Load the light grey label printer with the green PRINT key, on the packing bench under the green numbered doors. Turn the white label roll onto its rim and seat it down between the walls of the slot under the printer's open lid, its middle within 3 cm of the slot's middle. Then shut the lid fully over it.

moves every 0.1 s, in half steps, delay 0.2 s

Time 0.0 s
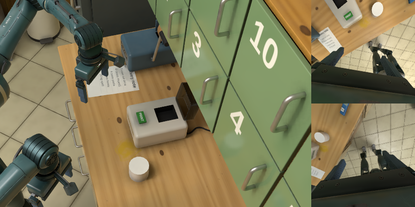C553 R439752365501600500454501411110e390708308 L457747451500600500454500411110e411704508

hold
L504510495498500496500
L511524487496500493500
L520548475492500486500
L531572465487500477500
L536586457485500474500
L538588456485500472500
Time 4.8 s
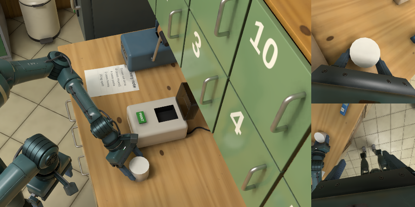C553 R439752365501600500454501411110e390708308 L493824420557577470454500411069e418774497

L500466500504502500500
L499458498521516500500
L498462496538532502500
L498472496549544502500
L499482498554548502500
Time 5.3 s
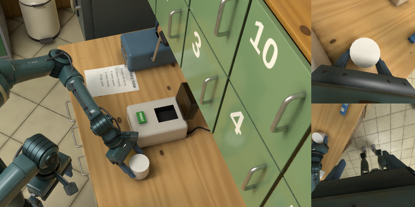C553 R439752365501600500454501411110e390708308 L493817420554580474447508416069e422770496

L499488498556548501500
L499488498557550500500
L499490498558550502500
L500492500557548503500
L502496499557548503500
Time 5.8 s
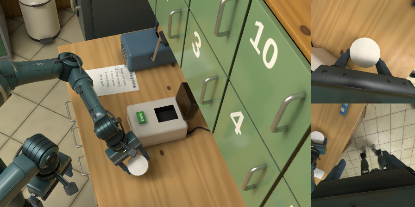C553 R439752365501600500454501411110e390708308 L493813419545589495418540460069e432768487

L501498497556550501500
L501500497556550501500
L502502499557548503500
L504506498557548503500
L504508498556550501500
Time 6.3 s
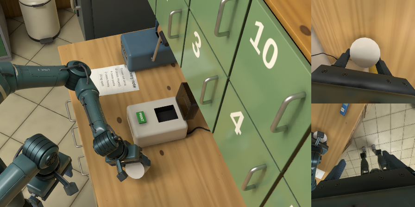C553 R439752365501600500454501411110e390708308 L493812419546587518411544516069e438767478

L503508496556550501500
L504510495556548501500
L506514494554546502500
L503520494548542503500
L501526497530526501500
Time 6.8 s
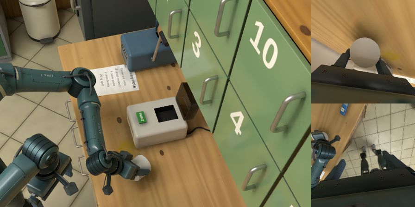C553 R439752365501600500454501411110e390708308 L494814419557573538430519569069e443766470

L501528497
L500522500500502500500
L500514500
hold
hold
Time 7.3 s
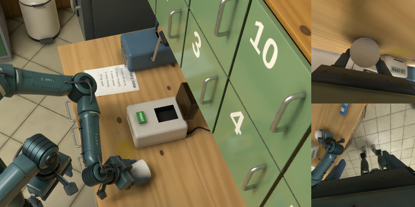C553 R439752365501600500454501411110e390708308 L495820418565564541446500584069e443768467

hold
L498510501501500502526
hold
hold
hold
hold
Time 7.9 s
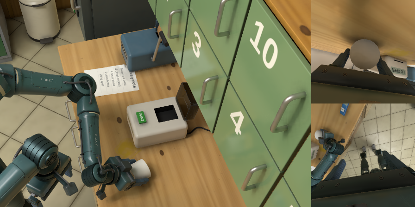C553 R439752365501600500454501411110e390708308 L495821418565564542446500584084e443768466

hold
L500490500
L500472500
L498452501492494502500
L497442506480482504500
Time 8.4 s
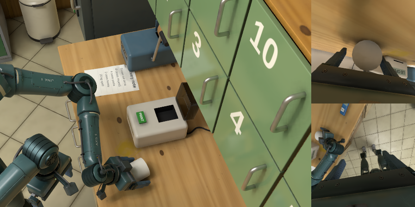C553 R439752365501600500454501411110e390708308 L495820418565564542446500584095e443768467

L496450509469470506500
L494466510461462508500
L493478508457460510500
L491482509457460510500
L493482508459460509500e493490524
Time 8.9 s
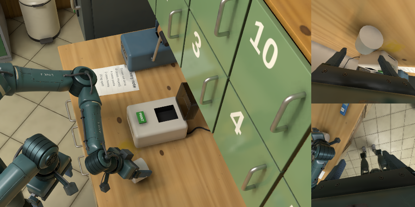C553 R439752365501600500454501411110e390708308 L493808419554575538431514571095e444764471

L492484507459460509500
L494486506457460510500
L492490507457460510500
L494492506457460510500
L494496506457460510500
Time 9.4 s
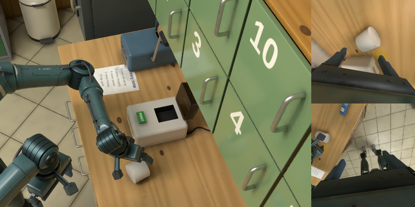C553 R439752364501600500454501411110e390708308 L491804421534592520408528528095e440763479

L496500505457462510500
L496500505457462510500
L496502505457460510500
L495504503457460510500
L497504504459462509500
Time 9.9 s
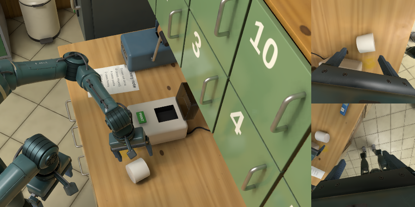C553 R439752365501600500454501411110e390708308 L490803423524597495403523487095e435762487

L497502504461464508500
L499502503467470507500
L499502503478480505500
L501500502488490502500
L500500500496496500500
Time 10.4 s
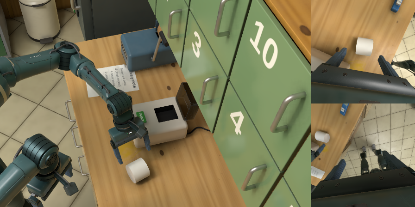C553 R439752365501600500454501411110e390708308 L489804423522592467414503449095e426760498

hold
L500502500500500500500
hold
hold
hold
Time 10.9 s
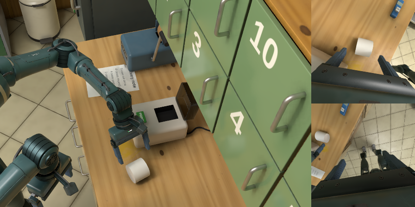C553 R439752365501600500454501411110e390708308 L489804424523591464416500446095e426760499

L500510496500500500493
L500524491
L502538487
L506546485
L509544484
L508536486
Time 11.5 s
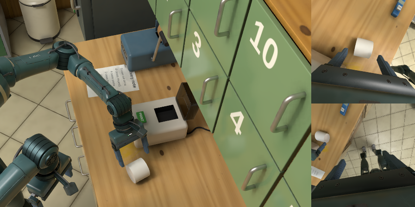C553 R439752365501600500454501411110e390708308 L489809422523591464416500446088e426763497

L506524490
L503514494
L503506496
L502502499
hold
